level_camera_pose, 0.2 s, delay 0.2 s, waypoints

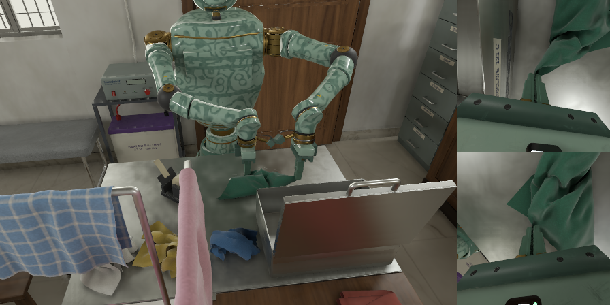R 45 743 899, 0 100 -1, 5 -1 -100, 2. L 208 684 797, -8 97 -22, -5 21 98, 2. Base. Camera 769, -2 59 81, 100 3 0
R511686475500600499505499400002 L552671449492597478495521598002 B500500500

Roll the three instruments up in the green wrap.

R511678473500600500505500400005 L552671449492597479495521598004
